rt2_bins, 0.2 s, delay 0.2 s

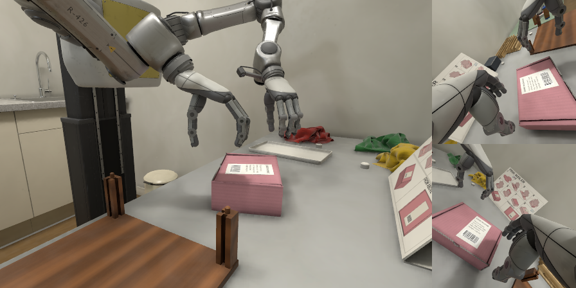R 536 -165 921, 6 2 -100, 92 38 7, 77, tips 11 4 134, 25 98 135, 7 98 135, -12 98 132. L 596 60 914, 4 -2 -100, -71 71 -4, 68, tips 12 -9 134, 25 -93 135, 6 -93 135, -11 -94 132. Base. Camera 798 -604 1037, -50 83 -24, 86 51 1

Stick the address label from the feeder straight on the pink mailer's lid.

0 145 94 137 132 118 131 60 128 128 128 128 128 128 128 128 128 128 128 128 126 166 134 122 122 145 60 128 128 128 128 128 128 128 128 128 128 128 128 128 128 128
